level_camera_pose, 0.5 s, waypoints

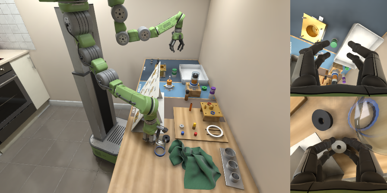R 30 666 531, 9 99 11, -53 14 -84, 16, tips 19 -14 146, 18 18 146, -18 20 146, -18 -17 146. L 266 449 1317, 0 100 0, 94 0 33, 45, tips 18 31 146, 18 -30 146, -18 -31 147, -18 32 146. Base. Camera 683, -1 59 81, 100 2 0
R507666383509599511447514416016t500500500i500500500m500500500r500500500 L567612579500600500594500533045t500500500i500500500m500500500r500500500 B500500500

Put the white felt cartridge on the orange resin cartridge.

R506663381509599510445514418001t499507497i500488496m500487496r500510496 L566612579500600500594500533046i500499500 B501501500
